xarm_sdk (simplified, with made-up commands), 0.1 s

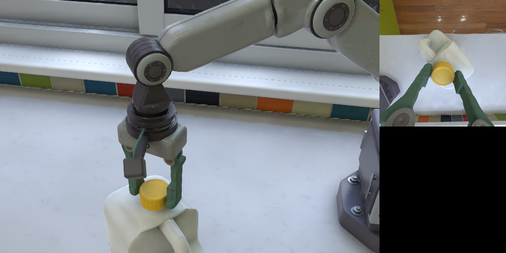R 452 283 285, 1 2 -100, 96 -27 1, 46. Camera 312 750 778, 14 -78 -61, -98 -18 0
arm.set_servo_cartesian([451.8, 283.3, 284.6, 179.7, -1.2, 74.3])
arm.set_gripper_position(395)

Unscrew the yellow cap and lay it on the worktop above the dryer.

arm.set_servo_cartesian([452.1, 283.0, 284.9, 179.7, -1.2, 74.3])
arm.set_gripper_position(58)
